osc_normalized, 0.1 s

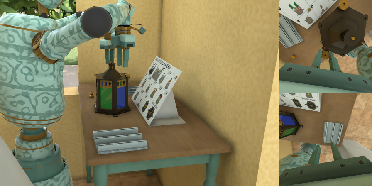R 359 -280 1102, -1 -1 -100, 20 -98 0, 34. L 434 138 1029, -1 0 -100, -88 -47 0, 24. Base. Camera -42 -1388 1336, 38 88 -29, 92 -39 2

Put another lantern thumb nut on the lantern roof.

[0.000, 0.000, 0.000, 0.000, 0.000, 0.000, 0.38, 0.000, -0.001, -0.050, 0.000, 0.000, 0.000, 0.75, 0.000, 0.000, 0.000]
